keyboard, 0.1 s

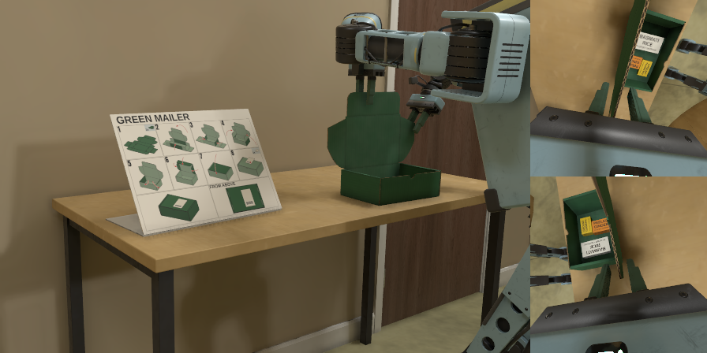R 482 187 1913, -49 81 -33, -56 0 83, 30. L 305 93 1802, 0 100 -1, 55 -1 -83, 34. Base. Camera 379, 0 18 98, 100 -1 0

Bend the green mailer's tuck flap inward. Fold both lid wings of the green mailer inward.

R> x30 L> s1 x34
